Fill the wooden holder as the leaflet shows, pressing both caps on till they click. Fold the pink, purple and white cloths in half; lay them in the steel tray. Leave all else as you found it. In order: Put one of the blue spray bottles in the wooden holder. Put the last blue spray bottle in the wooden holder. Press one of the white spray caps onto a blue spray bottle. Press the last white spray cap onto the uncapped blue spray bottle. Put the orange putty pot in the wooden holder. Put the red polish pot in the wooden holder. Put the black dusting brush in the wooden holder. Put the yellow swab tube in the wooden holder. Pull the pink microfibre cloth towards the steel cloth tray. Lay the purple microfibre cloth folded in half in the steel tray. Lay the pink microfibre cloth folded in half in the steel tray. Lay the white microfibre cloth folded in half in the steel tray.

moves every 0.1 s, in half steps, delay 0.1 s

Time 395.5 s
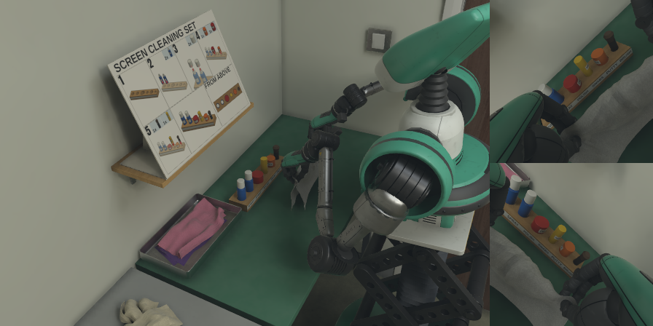C535 R555727587500600500407500536000t518543622i525555625m506553624r490543556l478542551e655672616 L531733548500600500578500437000t517455622i523443625m506446624r490457556l478458551e545726458

R479486480 L479472474
R481486480 L479474474
R483488481 L480478476
R484490483 L480482478
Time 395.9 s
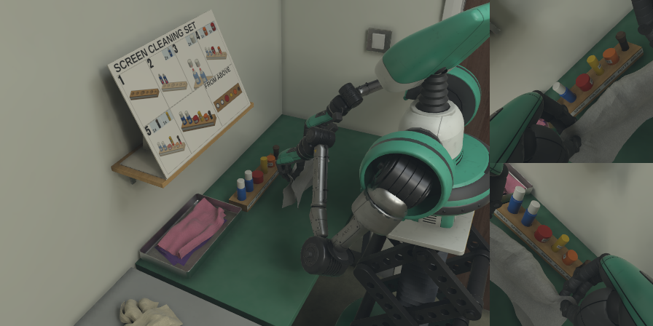C535 R550723582500600500407500536000t518543622i525555625m506553624r490543556l478542551e647676617 L527727542500600500578500437000t517455622i523443625m506446624r490457556l478458551e541724454

R484492485 L483484481
R487494487 L485486481
R489496488 L488490484
R493496489 L489492486
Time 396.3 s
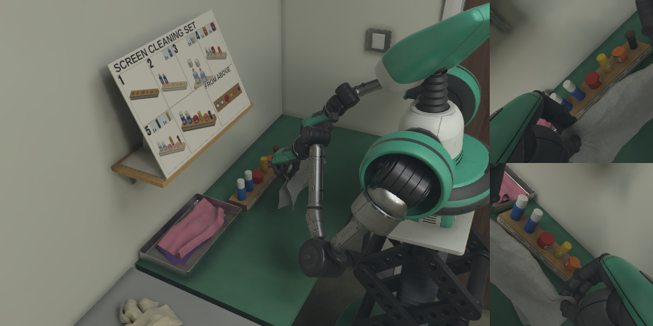C535 R547722579500600500407500536000t518543622i525555625m506553624r490543556l478542551e642678617 L523724538500600500578500437000t517455622i523443625m506446624r490457556l478458551e539723452

hold
R500498498
R500500500
hold
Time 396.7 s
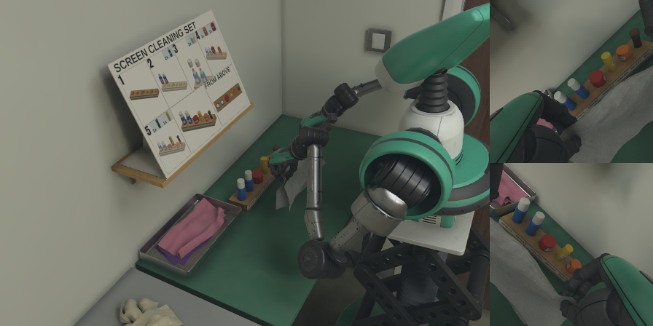C535 R546721578500600500407500536000t518543622i525555625m506553624r490543556l478542551e641679617 L522723536500600500578500437000t517455622i523443625m506446624r490457556l478458551e539723451

hold
hold
hold
hold
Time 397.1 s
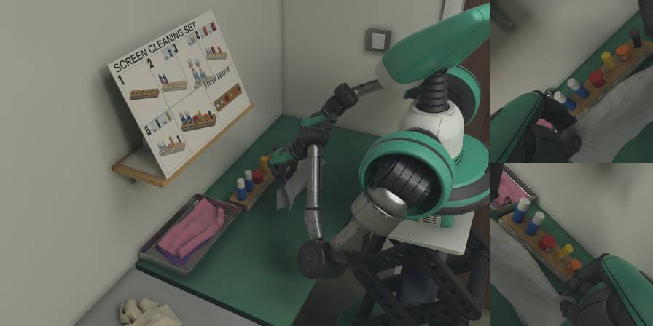C535 R546721578500600500407500536000t518543622i525555625m506553624r490543556l478542551e641679617 L522723536500600500578500437000t517455622i523443625m506446624r490457556l478458551e539723451

hold
hold
R494498493 L494498493
R491496488 L491496488
R486496483e476504502 L486496483
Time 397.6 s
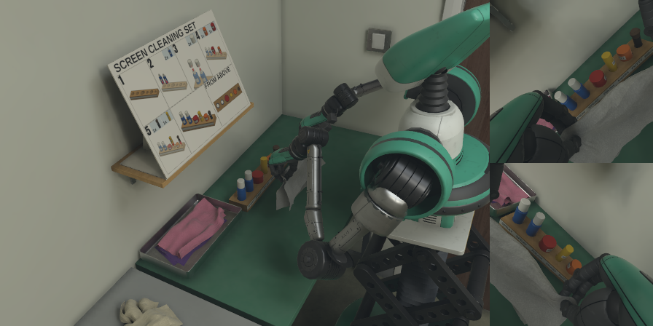C535 R546721577500600500407500536000t518543622i525555625m506553624r490543556l478542551e640679617 L521723536500600500578500437000t517455622i523443625m506446624r490457556l478458551e539723451

R485496479 L485496479
R482496477500500502500 L482496477
R480496476 L480496476
R478494474 L478494474502500501500
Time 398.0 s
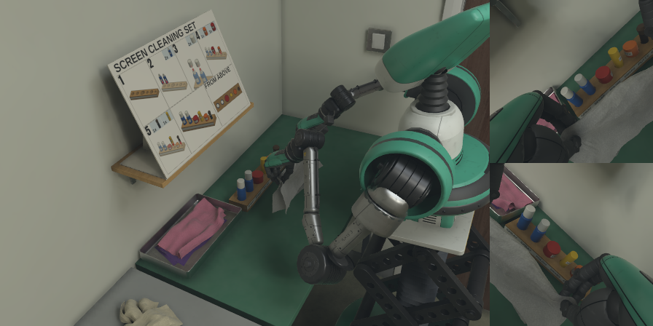C535 R542721573499600500407499536000t518543622i525555625m506553624r490543556l478542551e633682617 L517722531500600500578500437000t517455622i523443625m506446624r490457556l478458551e538723446

R475494471 L475494473
R474494469500500502500 L472494470
R472494468 L472494468
R469494466 L469492466500500502500
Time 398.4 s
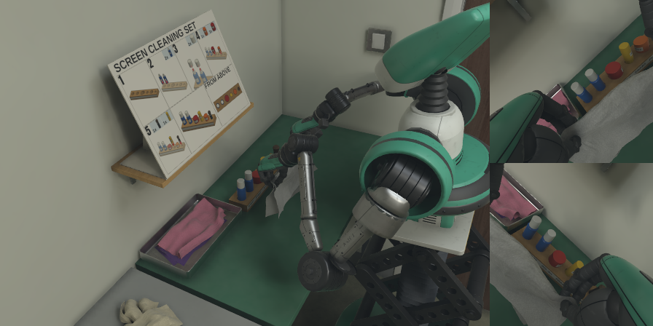C535 R537720567499600501407498536000t518543622i525555625m506553624r490543556l478542551e626684615 L513721526499600501578501437000t517455622i523443625m506446624r490457556l478458551e538722441

R467494463500500502500 L467492465
R465494463 L465494463
R464494461500500502500 L464494461502500501500
R462492460501498504500e444504478 L462494460
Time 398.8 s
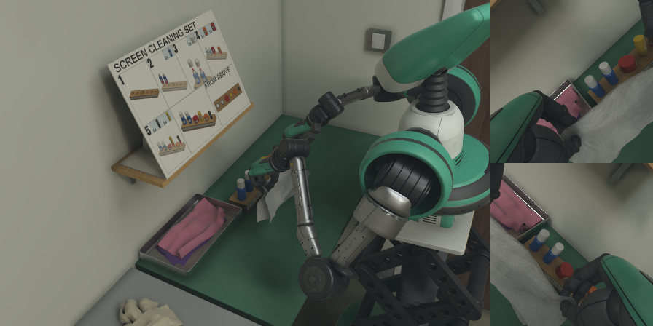C535 R529718559498600501407498536000t518543622i525555625m506553624r490543556l478542551e612688611 L505719517498600502578503437000t517455622i523443625m506446624r490457556l478458551e538720433

R459492458e443500476 L460494460502500501500
R457494459501500504500 L457496457501498504500
R455494457501500504500 L454496455
R454496455501500504500 L454496455503500503500
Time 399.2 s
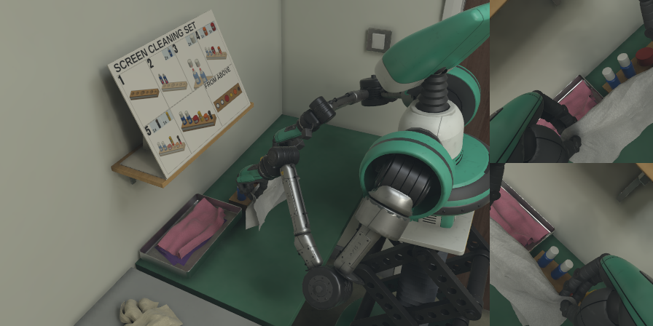C535 R520717550495600502407495535000t518543622i525555625m506553624r490543556l478542551e600688605 L496718509496600503578505438000t517455622i523443625m506446624r490457556l478458551e539718425

R453494456501500504500 L453494456
R451494458503500503500 L451494458503500503500
R452496460503500503500 L450496461
R452498462501500506500 L450498462503500503500
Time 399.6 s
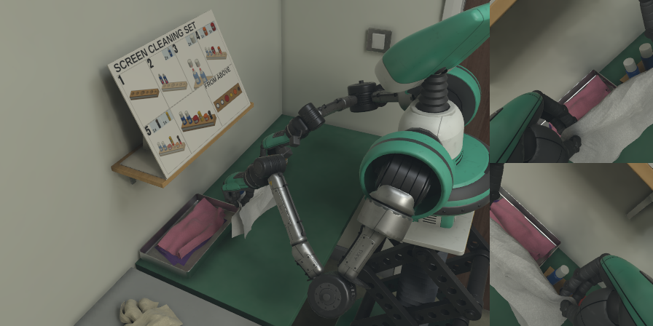C535 R511716542494600503407493535000t518543622i525555625m506553624r490543556l478542551e592689599 L487717501494600505578508437000t517455622i523443625m506446624r490457556l478458551e541716420

R451496466501500506500e461492466 L451498466503500503500
R452496472501500506500e464490469 L452498470503500505500
R451498477502500508500e470492470 L453498474504500507500
R452502479502500510500e475496471 L452500480506500507500
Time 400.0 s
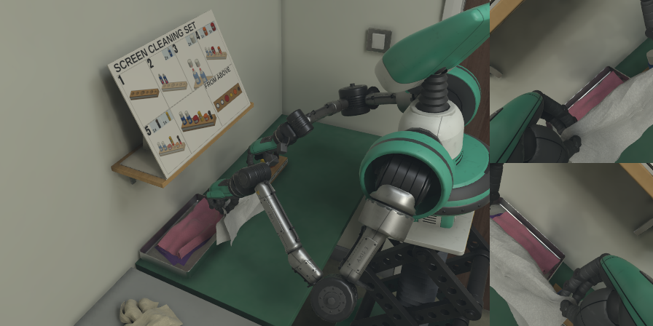C535 R501716536490599504407489535000t518543622i525555625m506553624r490543556l478542551e583688592 L477717494492599507577511438000t517455622i523443625m506446624r490457556l478458551e541715416

R448498481502500510500 L449498483506500507500
R450500487502500510500 L447500486506500507500
R451500491502500510500 L450500489506500507500
R454502497504500507500 L454500497504498507500
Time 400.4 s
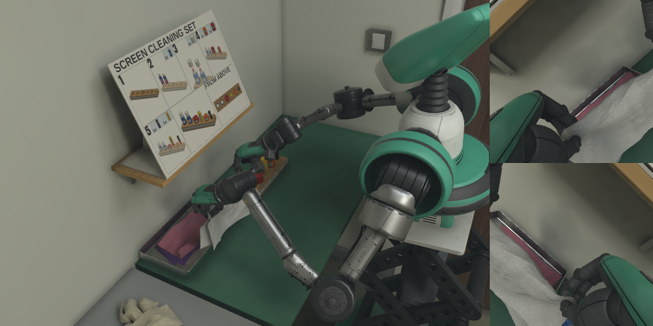C535 R489716532483598506408482535000t518543622i525555625m506553624r490543556l478542551e577686584 L465717491487598512576518438000t517455622i523443625m506446624r490457556l478458551e540714416

R459500499504500507500 L459500501504498507500
R464500504502500508500 L462500505504500507500
R467500508502500508500 L467502508505500505500
R469502509501500506500 L471504509503500503500
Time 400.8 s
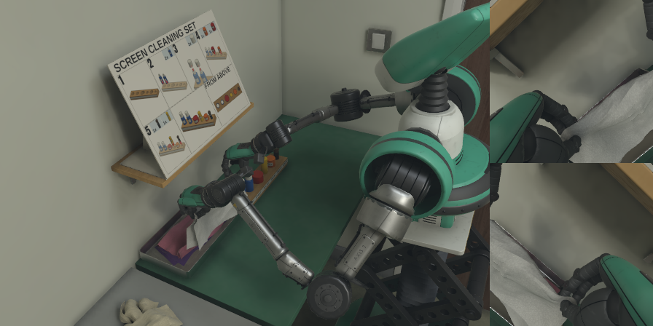C535 R482716533479597508409478535000t518543622i525555625m506553624r490543556l478542551e575686581 L457717491483598514576522439000t517455622i523443625m506446624r490457556l478458551e539713418

R472504511501500504500 L472504511503500503500
R474506512501500504500 L474504510503500503500
R478506509501500504500 L476504510503500503500
R481506508501500504500 L480506509
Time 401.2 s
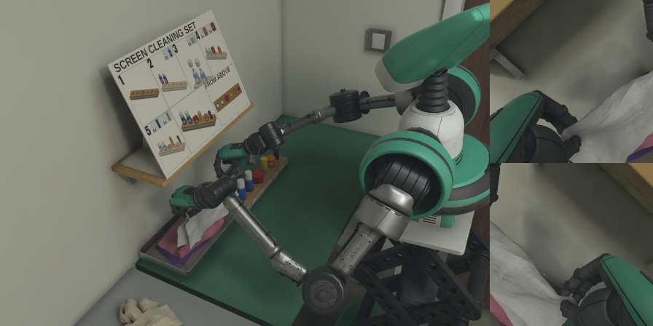C535 R476717535477597509409475534000t518543622i525555625m506553624r490543556l478542551e574686580 L452718493481597516576525439000t517455622i523443625m506446624r490457556l478458551e536713421

R481506508 L481506508501500504500
R483504508501500504500 L485506508
R487504507e496494499 L487502507502500501500
R493502504 L493500506
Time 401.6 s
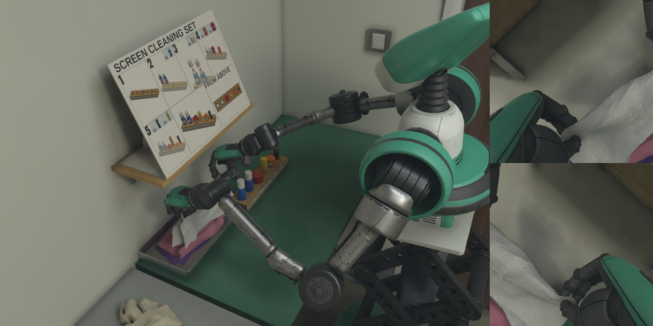C535 R472718536474596509410473534000t518543622i525555625m506552624r490543556l478542551e573686578 L447719495479596517575527440000t517455622i523443625m506446624r490457556l478458551e535713423

L499500502
hold
hold
hold
